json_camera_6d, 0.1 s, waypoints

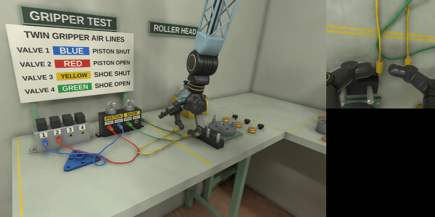R 90 91 788, -15 89 43, -63 -43 65, 25, tips 0 -25 158, 30 125 157, 0 23 160, -30 125 157. Camera 369, 5 -94 -33
{"arm": {"position": [0.090, 0.091, 0.788], "rotation": [-0.764, 0.172, -0.622, -0.627, -0.428, 0.651], "gripper": 0.025, "thumb": [0.000, -0.025, 0.158], "index": [0.030, 0.125, 0.157], "middle": [0.000, 0.023, 0.160], "ring": [-0.030, 0.125, 0.157]}}

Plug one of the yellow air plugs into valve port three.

{"arm": {"position": [0.086, 0.109, 0.794], "rotation": [-0.757, 0.169, -0.631, -0.633, -0.430, 0.644], "gripper": 0.026, "thumb": [0.000, -0.026, 0.159], "index": [0.030, 0.125, 0.157], "middle": [0.000, 0.023, 0.160], "ring": [-0.030, 0.125, 0.157]}}
